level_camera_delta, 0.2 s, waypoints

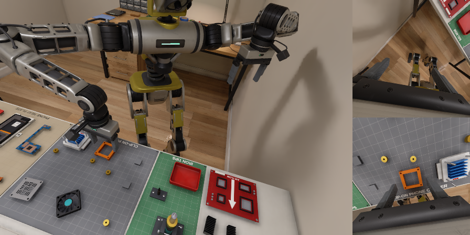R -193 522 358, 0 100 0, -95 0 32, 76. L 297 310 549, 0 100 0, -95 0 -32, 110. Base. Camera 571, 9 70 71, 99 -13 0

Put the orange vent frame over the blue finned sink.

R499505500500500500500 L500500500500499500500 B500500500
